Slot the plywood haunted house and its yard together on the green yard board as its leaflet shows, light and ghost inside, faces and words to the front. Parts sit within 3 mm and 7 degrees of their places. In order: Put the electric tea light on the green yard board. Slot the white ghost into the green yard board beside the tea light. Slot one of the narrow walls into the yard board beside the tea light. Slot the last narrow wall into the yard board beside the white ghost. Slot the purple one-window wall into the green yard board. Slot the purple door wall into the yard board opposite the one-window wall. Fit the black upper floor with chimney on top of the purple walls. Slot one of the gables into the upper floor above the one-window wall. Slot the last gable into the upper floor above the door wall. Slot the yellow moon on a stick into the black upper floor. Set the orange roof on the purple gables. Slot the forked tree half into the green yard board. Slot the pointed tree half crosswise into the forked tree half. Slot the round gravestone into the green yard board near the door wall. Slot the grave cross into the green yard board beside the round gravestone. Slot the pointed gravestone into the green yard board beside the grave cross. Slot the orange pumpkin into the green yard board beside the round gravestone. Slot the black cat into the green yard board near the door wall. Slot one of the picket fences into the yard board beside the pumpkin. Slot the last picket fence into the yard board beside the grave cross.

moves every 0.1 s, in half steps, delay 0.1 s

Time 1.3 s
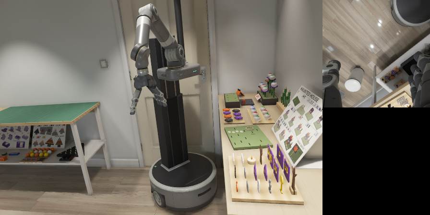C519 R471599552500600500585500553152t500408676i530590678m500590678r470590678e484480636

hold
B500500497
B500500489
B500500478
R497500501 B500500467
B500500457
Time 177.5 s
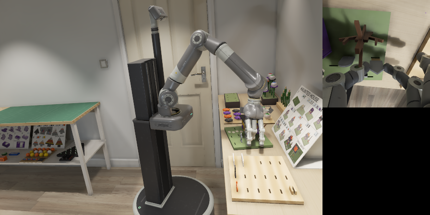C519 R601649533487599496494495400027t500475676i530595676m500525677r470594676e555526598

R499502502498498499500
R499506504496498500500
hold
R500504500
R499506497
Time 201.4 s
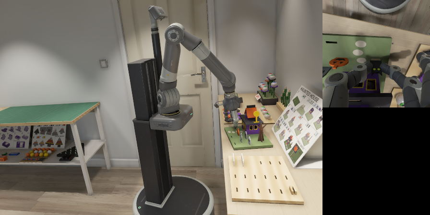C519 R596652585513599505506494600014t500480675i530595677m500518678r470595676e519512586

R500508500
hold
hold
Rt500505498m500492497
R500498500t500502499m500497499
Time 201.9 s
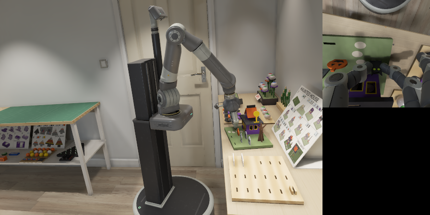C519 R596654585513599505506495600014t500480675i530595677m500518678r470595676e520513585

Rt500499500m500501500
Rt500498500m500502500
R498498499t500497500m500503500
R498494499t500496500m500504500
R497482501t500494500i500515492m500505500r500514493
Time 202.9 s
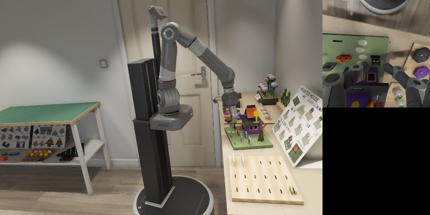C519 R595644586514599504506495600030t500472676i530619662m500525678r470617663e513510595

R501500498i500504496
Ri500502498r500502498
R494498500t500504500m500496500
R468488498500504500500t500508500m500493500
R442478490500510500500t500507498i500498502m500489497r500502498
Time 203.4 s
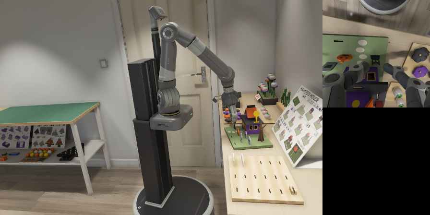C519 R592643585513599505507494600024t500475676i530624657m500523678r470622660e511509601

R433478463501528498500t500502500i500501500m500498500r500503497
R442486428501544498500t500504500m500496500
R458496404501554498500t500502501
R472502395499558497500t500503501
R479506393499560497500t500503499m500494498
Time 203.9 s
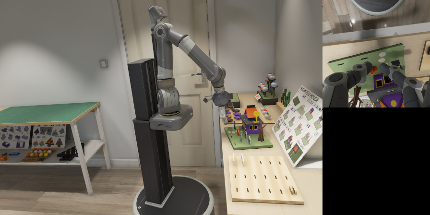C519 R578639566517599499546493588012t500480676i530624658m500516678r470621660e506509613

R482506392497560497500t500513494i500497502m500479491r500500499
R480504391497560497500t500503499i500501499m500496499r500504497
R480504391496560499500t500509497i500499501m500490496r500501499
R483504390494560498500t500496502i500504496m500506503r500506495
R484504393494560498500t500497502i500504496m500508503
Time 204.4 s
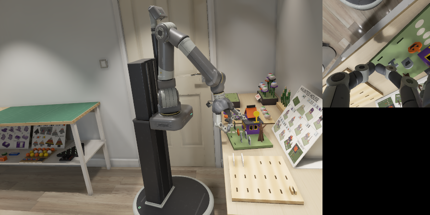C519 R573641539516598489584492554000t500487674i530621660m500507674r470620662e507509600

R482504392494560500500i500504496
R482506392494558500500i500503497m500505502e501514425
R485506391494558500500r500501499
R490504393494558500500
R520504409494548500500i500503497
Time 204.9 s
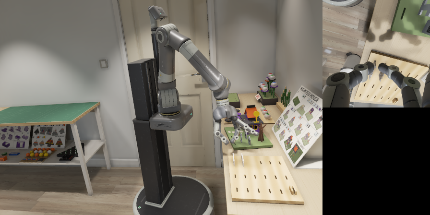C519 R567642506506597478600493496008t500483676i530619662m500515678r470624658e509513577

R549506425494534500500
R554522450496518500500i500503497r500502498
R543536472i500506494
R524528488
Ri500507494
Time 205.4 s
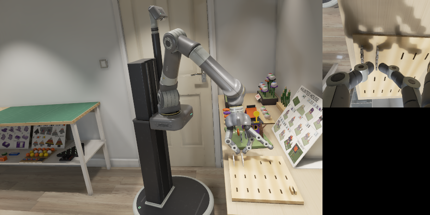C519 R577648494502597476598493479008t500483676i530618662m500515678r470623659e517520563

hold
Ri500503497
Ri500503497
hold
R501506498i500505496
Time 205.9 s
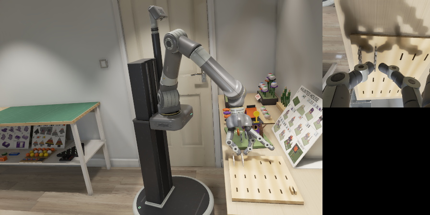C519 R578648494502597475598492480008t500483676i530621660m500515678r470623659e517520563

R501518496
R500524496i500503497
R500524496
R500518496
hold
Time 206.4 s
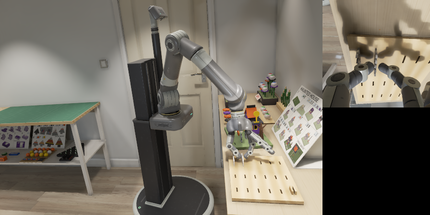C519 R578653493502597475598492480008t500483676i530625657m500515678r470623659e519522560

hold
hold
R500504500t500504500m500496500r500502498
R501508498
Rt500504500m500495500
Rt500504500m500495500
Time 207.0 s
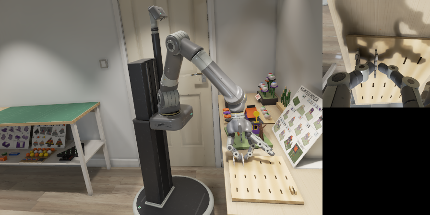C519 R578654492502597475598492480003t500486676i530625657m500512678r470622659e519523559

Rt500501500m500499500
R500498500t500504498i500497503m500492496r500501499
R500490500t500509495i500493506m500485492r500497502
R500480500t500513494m500480490r500493505
R498472499i500492506m500482491r500492506
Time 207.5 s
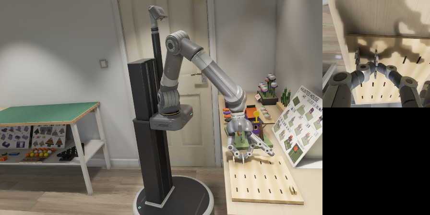C519 R578652492503597475598492480000t500488675i530620661m500509677r470616665e519522560

R499468502i500492506r500495504
R502452507500502500500i500492506r500498501
R503442514500510500500i500492505
R504460534500538500500i500492505r500499500
R508486552502566501500i500492505r500495503
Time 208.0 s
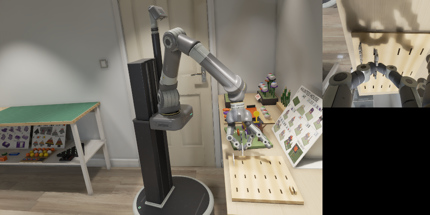C519 R578641495501597474596492473000t500488675i530609669m500509677r470609670e517518566

R510502562502580501500i500492505r500493504e530500516
R508504563499584502500i500492504r500493504e529504509
R506504562501584503500
R509504564502582501500i500496502r500496502
R509504564500582500500i500496502
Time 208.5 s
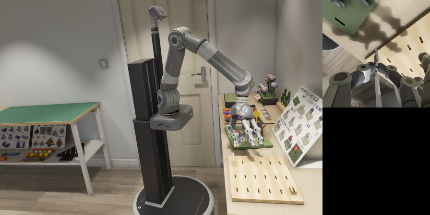C519 R580641514482597483543492410000t500488675i530598675m500509677r470601674e525518572

R506504562500584500500
R506506562502584501500r500497501
R506506560502582501500
R506504560502582501500
R506502560500584500500r500498501
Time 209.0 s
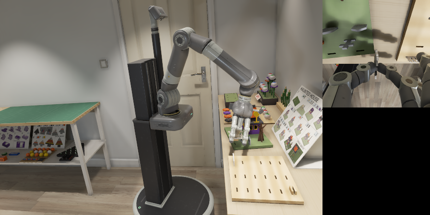C519 R582642531475597501465492407000t500488675i530595676m500509677r470596676e530519574

R505502560500584500500
R504504562501582498500
R504504562503582499500e486490514
R504504562502582501500e481488516
R502504561500582500500
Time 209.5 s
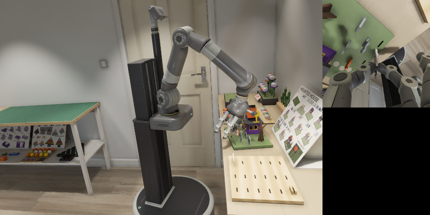C519 R583643547482597518412492454000t500488675i530595676m500509677r470595676e529517577

R502506561501578498500
R503520548501558498500
R502538529500532500500
R501534513502512501500
R500516504
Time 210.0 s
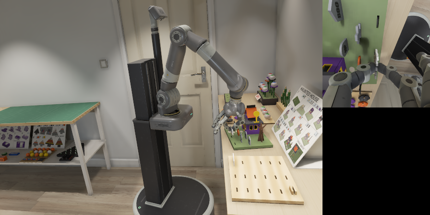C519 R584649560493597525400492505000t500488675i530595676m500509677r470595676e527516582

R498504499
hold
hold
R500500500
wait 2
R500504500499500504500
R502506501500500506500
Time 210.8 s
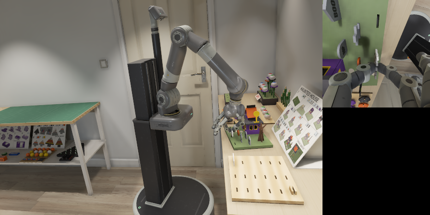C519 R584650560493597524401491505000t500488675i530595676m500509677r470595676e528516581

R502506501
R500504500
R500504500
R500508500
R500512500
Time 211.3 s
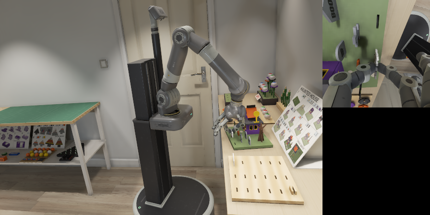C519 R584652560491596525401489505000t500488675i530595676m500509677r470595676e530517580

R500512500
R500510500
R500508500
hold
hold
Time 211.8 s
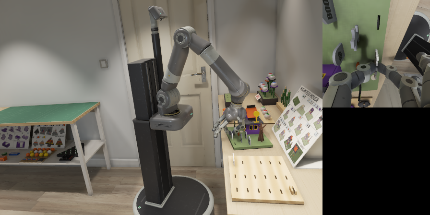C519 R584655560491596525401489505000t500488675i530595676m500509677r470595676e531518579

Rt500509496m500486494
R500502500t500503499m500495498
Rt500499500m500501500
R500500500t500498500m500502500
R500498500t500496500m500503500
R501494498t500496500m500503500
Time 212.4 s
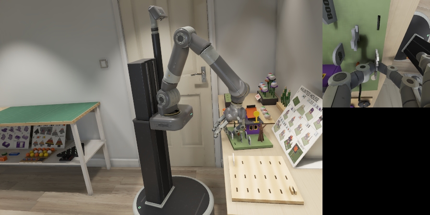C519 R584655560491596525401489505002t500486675i530595676m500512678r470595676e531518579

R500476494
R499458485i500513493m500503500r500513493
R491458458497502501500t500498500i500519490r500519490
R483470427497504501500i500519489r500519489
R478482408496506499500i500514490r500515489
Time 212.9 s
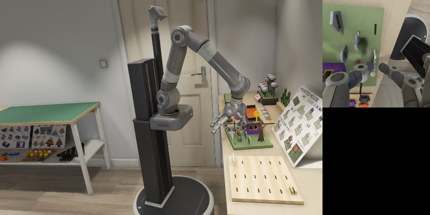C519 R583646553491597523401489506010t500482675i530610669m500516678r470609669e528516581

R476492401496506499500t500499501i500511491r500509493
R475494400496506500500i500510491r500508493e497512463
R475496398494506500500m500501500r500506495e498512461
R473496399494506500500r500504496e499514463
R475494400494506500500i500503497
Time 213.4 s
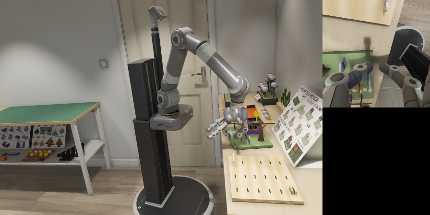C519 R575644523493598520401491513012t500481676i530619662m500516678r470623658e527519570

R475494398494508500500i500503497
R475494400494508500500i500503497
R475496400494506500500i500506494
R477500405494506500500i500507494
R480518430494504500500
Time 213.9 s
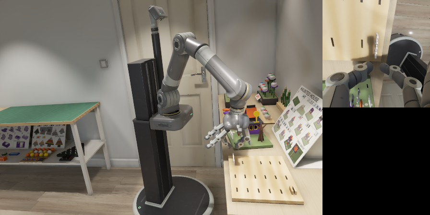C519 R568643495494599516402491520012t500481676i530619662m500517678r470624657e528526558

R487534461i500503497
R496524483496502499500i500504497
R500508496i500503497
hold
hold
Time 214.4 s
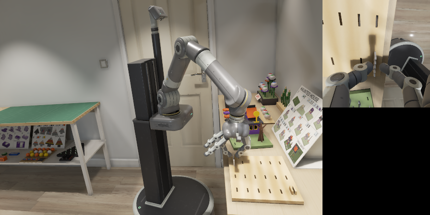C519 R566647489495599513403492521012t500481676i530622659m500517678r470624657e529529555

Ri500504496
hold
R502506501
R501518503
R500526504
R500526504e501508487
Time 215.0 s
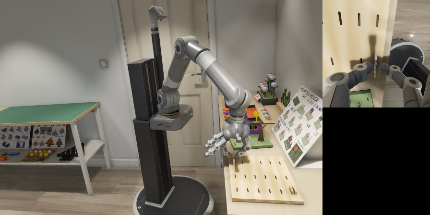C519 R567650490495599513403492521012t500481676i530622659m500517678r470624657e530529554

R501518503
hold
R500502500
hold
hold
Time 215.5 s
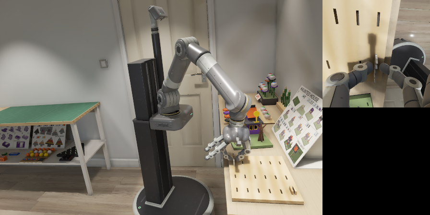C519 R567653490495599513403493521012t500481676i530622659m500517678r470624657e530530553

R500504500t500506500i500503497m500496501
R499506502
Rt500506500m500495500
Rt500506500i500503497m500494500
R500500500t500505500m500494500
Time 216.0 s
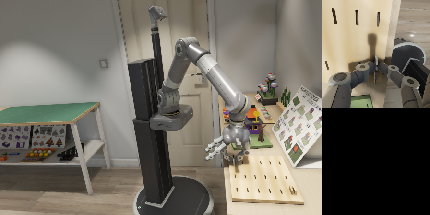C519 R567654490495599513403493521003t500487676i530621660m500513678r470624657e530530553

R500498500t500502499m500498499
R500490500t500506497i500502498m500491495r500497503
R500480500t500510494i500498501m500483491r500494505
R500474500t500513493i500495504m500479489r500493506
R500470504t500512494i500493505m500480490r500492506
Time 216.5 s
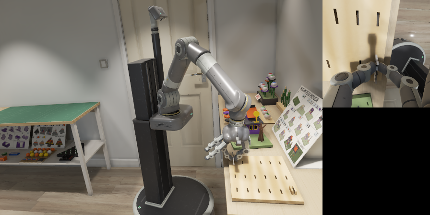C519 R567651490495599513403493521000t500489675i530617663m500511678r470621660e529529554

R508468523502498501500t500512495i500495504r500492506
R518468548502494501500i500497502r500492506
R528480577500492500500i500499500r500492505
R534490599500490500500r500492505
R537496609501490503500i500501499r500492505
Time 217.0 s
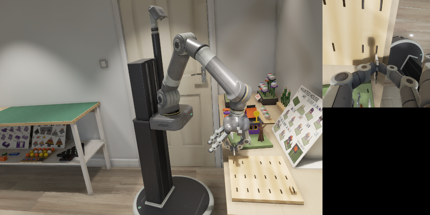C519 R571644503495599513402493517000t500489675i530605672m500511678r470609669e528522565

R536498606501490503500r500492505e494476549
R537498604500490500500r500492504e491478546
R534500601500490500500r500493503e495482541
R525518574502492501500
R513538539r500496502
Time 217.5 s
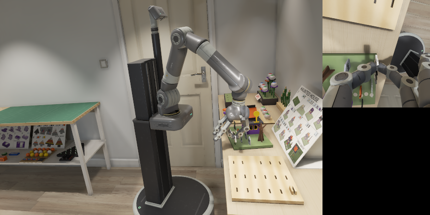C519 R581644532493599512401492507000t500489675i530603673m500511678r470597675e528517576

R503534514
R501514503
R500504500
hold
hold
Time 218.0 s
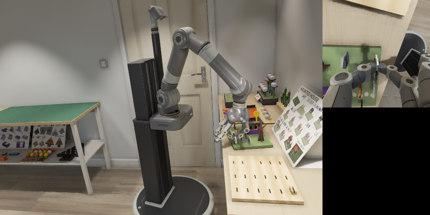C519 R582650535493599513401492506000t500489675i530603674m500511678r470594677e530518575

hold
R502504501501498503500
R504506500503498508500
R504506500
R500504500
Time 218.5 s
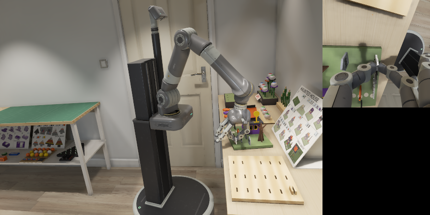C519 R583651535489598514401488505000t500489675i530603674m500511678r470594677e531519574

R498504499
R500508500
R502512501
R500512500
R500510500
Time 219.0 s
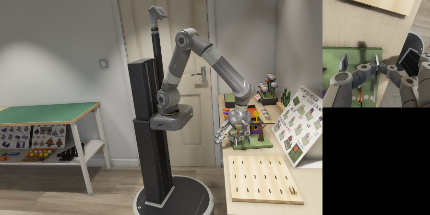C519 R583653535489598514401488505000t500489675i530603674m500511678r470594677e533520573

R500508500
hold
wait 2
R500502500t500506498i500503498m500489496
Rt500501500i500501500m500499500
Rt500498500m500501500
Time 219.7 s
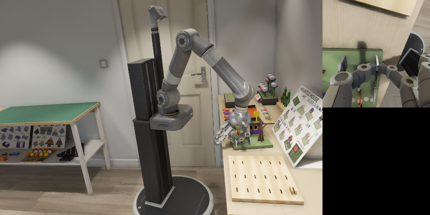C519 R583655535489598514401488505000t500489676i530602674m500511678r470594677e533521572

R500500500t500497500m500503500
Rt500496499m500503499
R498494499t500491500i500506496m500508500r500509496
R499476497t500490500i500513491m500508500r500519490
R503454493500496500500r500519489
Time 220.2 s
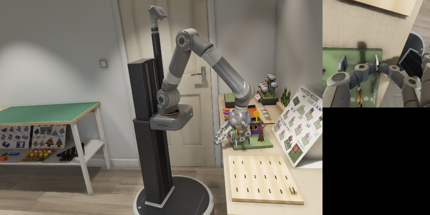C519 R583654535489598514401488505011t500483675i530606672m500517678r470599675e533521572

R505434487498482499500i500512491r500515490
R506424479495466496500i500510492r500512491
R508418475494452493500i500508493r500510492
R507416471494442493500t500499500i500505495r500507494
R507418471495438492500i500502498r500504496
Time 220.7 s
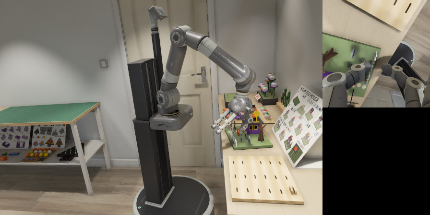C519 R584634529490599507403492476022t500477676i530622660m500522678r470621660e527516579

R509418471497438490500
R508416469497440490500i500503497
R508418469497440490500i500505496
R506428474499446491500
R504444478500458494500
